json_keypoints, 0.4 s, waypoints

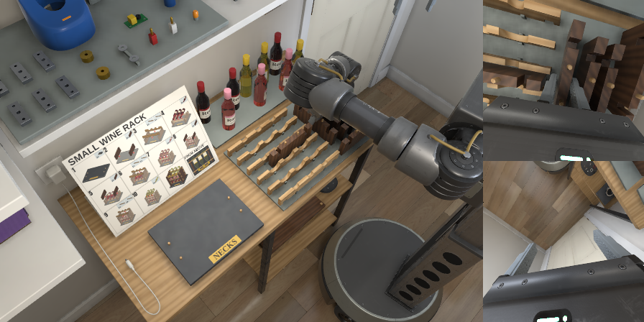R 431 -420 291, 0 0 -100, 68 74 0, 110. L 499 26 71, 25 -5 -97, -18 -98 0, 27. Base. Camera 135 903 1216, 34 -42 -84, -78 -62 0
{"right": {"points": [430.9, -420.1, 411.1, 386.9, -467.8, 291.1, 475.0, -372.2, 291.2]}, "left": {"points": [468.8, 31.5, 186.9, 495.0, 2.5, 71.1, 503.3, 48.6, 70.9]}, "base": [0.0, 0.0, 0.000]}

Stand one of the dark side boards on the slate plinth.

{"right": {"points": [430.7, -420.3, 411.1, 386.6, -468.0, 291.1, 474.8, -372.4, 291.2]}, "left": {"points": [468.9, 31.3, 180.3, 495.3, 2.2, 64.6, 503.6, 48.2, 64.4]}}
